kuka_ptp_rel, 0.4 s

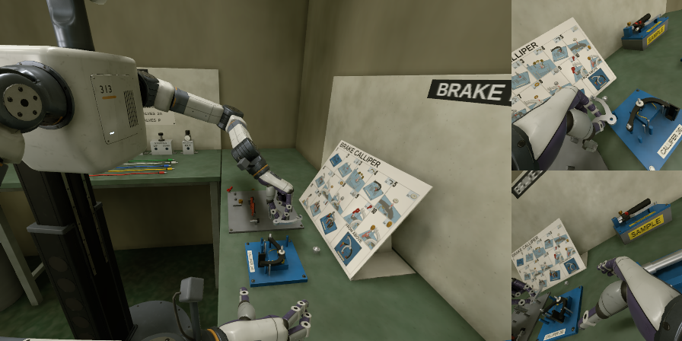R joints -2 40 -4 93 105 -37 6, 538 -264 84, 18 91 -36, 98 -20 0, 96, tips 15 -12 123, 21 106 124, 4 106 125, -13 107 122, -28 104 102. L joints 66 33 -91 106 25 -58 86, 561 21 89, 9 -25 -97, -98 13 -12, 0, tips 15 -36 124, 16 -57 125, 7 -45 63, -10 -42 56, -22 -42 51. Torso joints 789. Base. Camera 520 -575 474, -6 93 -37, 100 8 2

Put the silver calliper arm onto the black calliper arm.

R: PTP_REL {A1 0.00, A2 -0.04, A3 -0.01, A4 -0.04, A5 0.00, A6 0.00, A7 -0.06}
L: PTP_REL {A1 -3.68, A2 -7.03, A3 3.49, A4 -0.21, A5 -5.70, A6 -15.92, A7 14.05}
L: GRIP(0.4)
